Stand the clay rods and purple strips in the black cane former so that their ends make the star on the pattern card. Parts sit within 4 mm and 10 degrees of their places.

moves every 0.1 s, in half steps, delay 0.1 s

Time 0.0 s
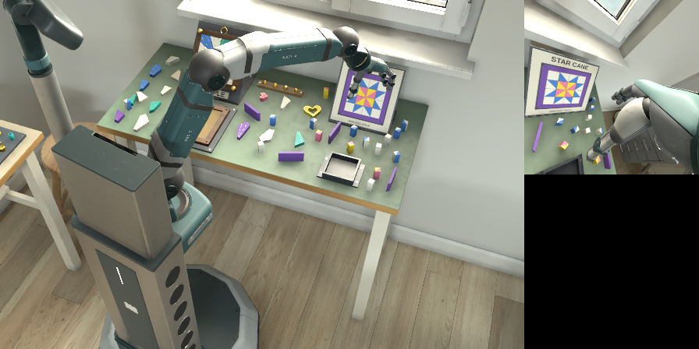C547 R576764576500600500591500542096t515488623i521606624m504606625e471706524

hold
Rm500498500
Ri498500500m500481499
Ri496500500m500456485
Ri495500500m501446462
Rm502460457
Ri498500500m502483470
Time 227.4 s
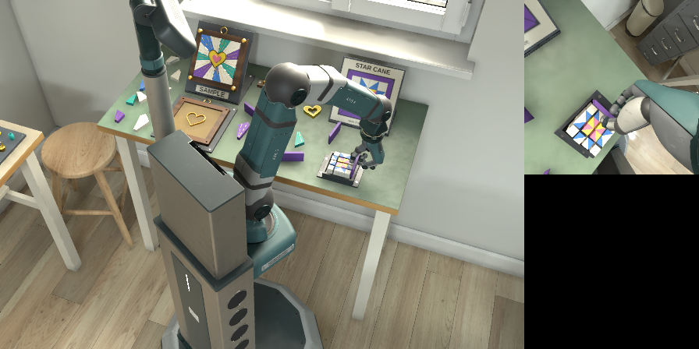C547 R568810549441579517575561475000t520542622i518558608m505540564e515700505

hold
hold
hold
hold
R498500500500502500500
hold
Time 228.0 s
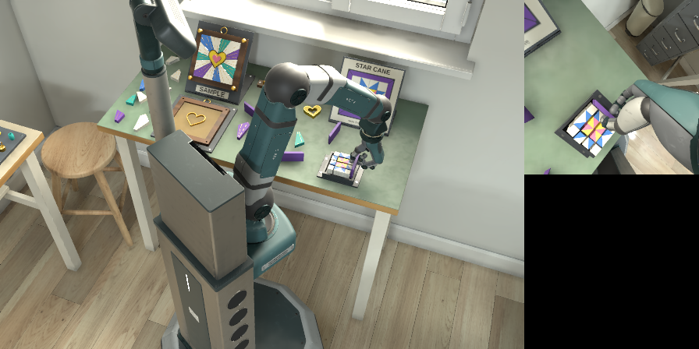C547 R568810549441579518575561475000t520542622i518558608m505540564e515700505

R498500500
R500504500
R500508500
R500510500
R500510500
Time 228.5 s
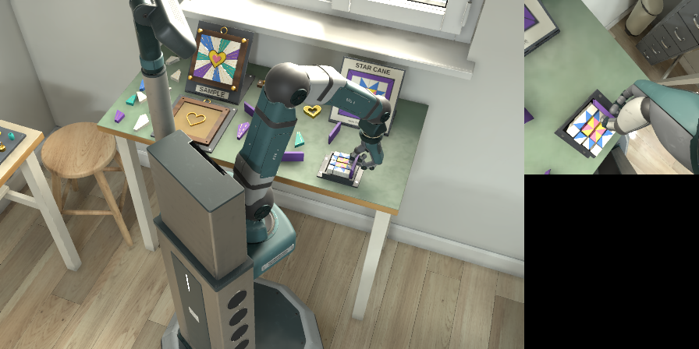C547 R568811549442579518575561474000t520542622i518558608m505540564e515700505

hold
R500504500
Rt504504499
hold
hold
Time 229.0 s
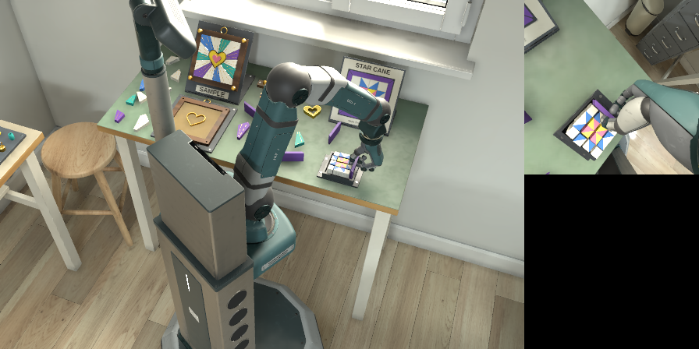C547 R568812549442579518575561474000t520541622i518558608m505540564e516700505

Rt500496501
Rt500497501
Rt500497501
Rt500497501
hold
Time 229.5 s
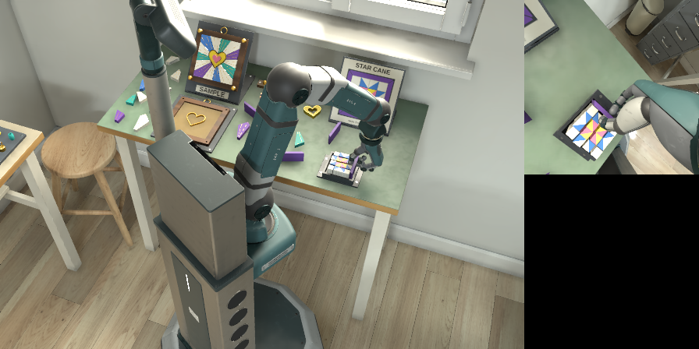C547 R568813549442579518575561474000t522538623i518557608m505540564e516700505

Rt500498500
Rt500498500
hold
Rt498499500
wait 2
Rt499497500
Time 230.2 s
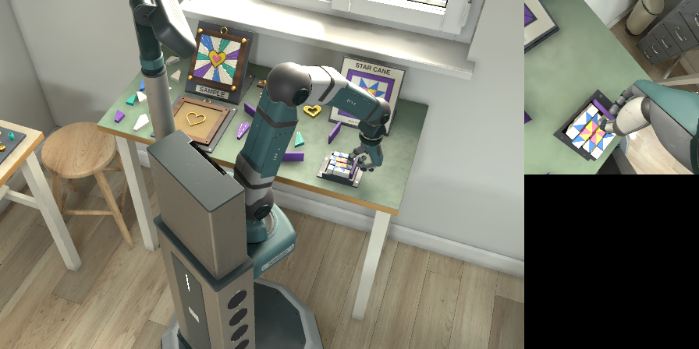C547 R568813549442579518575561474000t520534624i518557608m505540564e516700505

Rt498497500
Rt498497500
Rt498497500
Rt499499500
hold
hold
Rt499500500
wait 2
R500498498
R500494500
R500484502500502500500
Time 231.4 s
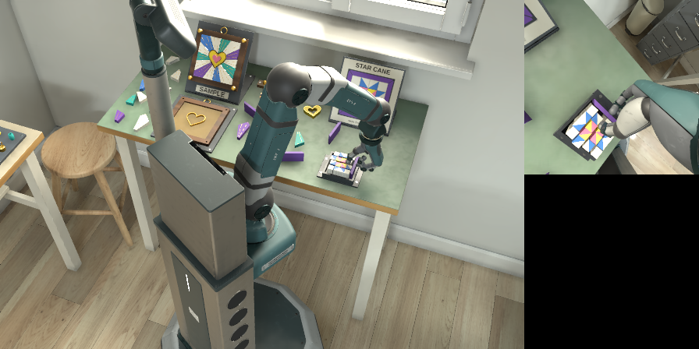C547 R568812549442579518575561474003t517531624i518557608m505540564e516700505

R500476510500502498500
R493472527500504498500
R486474550500508498500
R476484581500512498500
R469496602500516498500
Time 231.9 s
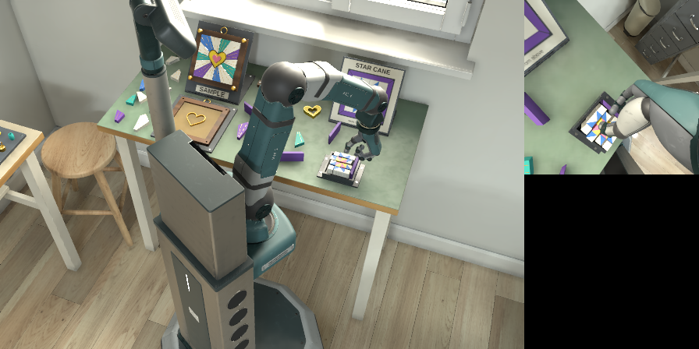C547 R565806559444580522574560471003t517531624i518557608m505540564e513700506

R466504613500518500500
R466508613500518500500
R470512598500516500500
R475514576500512498500
R484512548502508499500
